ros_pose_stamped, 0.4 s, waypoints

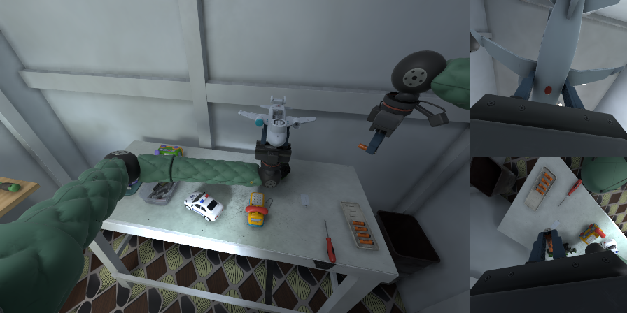R 651 -311 349, 1 1 -100, -79 61 0, 13. L 650 -29 397, 0 0 100, 0 100 0, 51. Base. Head 9 39. Camera 148 10 684, 76 13 -64, 16 -99 0
right_pose: {position: {x: 0.6506, y: -0.3110, z: 0.3492}, orientation: {x: -0.439, y: 0.898, z: 0.001, w: 0.007}}
right_gripper: {position: 0.0135}
left_pose: {position: {x: 0.6501, y: -0.0286, z: 0.3971}, orientation: {x: -0.001, y: -0.001, z: 0.000, w: 1.000}}
left_gripper: {position: 0.0513}
base: {forward: 0.0000, left: 0.0000, turn_left: 0.000}
head: {pan: 0.164, tilt: 0.681}

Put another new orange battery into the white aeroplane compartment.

right_pose: {position: {x: 0.6505, y: -0.2487, z: 0.4762}, orientation: {x: -0.262, y: 0.965, z: 0.004, w: 0.010}}
right_gripper: {position: 0.0112}
left_pose: {position: {x: 0.6498, y: -0.0287, z: 0.3976}, orientation: {x: -0.001, y: -0.001, z: 0.000, w: 1.000}}
left_gripper: {position: 0.0413}
